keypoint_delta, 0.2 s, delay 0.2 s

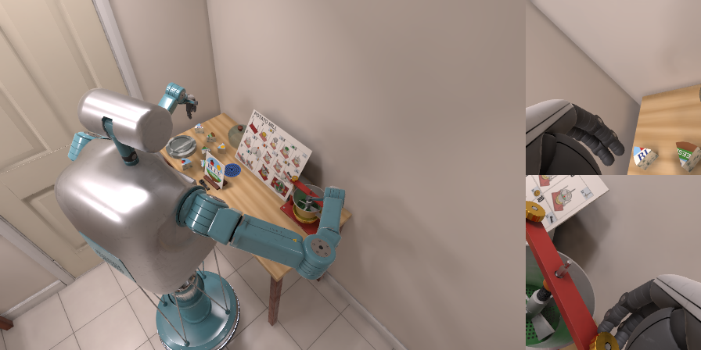R 277 1001 710, 0 100 1, 41 -2 91, 18, tips 15 30 124, 26 64 125, 5 62 124. L -364 940 1248, -2 100 2, -9 2 -100, 41, tips 15 -19 125, 24 -75 125, 7 -75 126. Base. Camera 1211, 0 75 66, 100 0 0

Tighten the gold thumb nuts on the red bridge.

R499499501502500519502500483t506540479i495478491m500483492 L500500500500500505499501496t500500500i500500500m500500500 B500500500
